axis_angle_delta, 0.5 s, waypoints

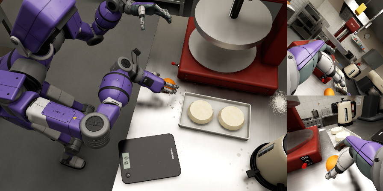R 570 100 43, 42 55 -72, 83 -56 6, 89, tips 15 -5 124, 24 99 125, 6 99 126, -10 40 66. L 485 266 210, 59 -81 -7, -81 -58 -10, 96, tips 15 12 123, 21 -106 124, 4 -106 125, -13 -107 122. Camera 619 -557 1033, -11 49 -86, 98 22 0

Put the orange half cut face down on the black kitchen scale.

right position: 0.2 0.5 -3.0; gripper: 8.9; thumb: 0.0 0.0 0.0; index: 0.0 0.0 0.0; middle: 0.0 0.0 0.0; ring: 0.0 0.0 0.0
left position: 0.0 0.0 0.0
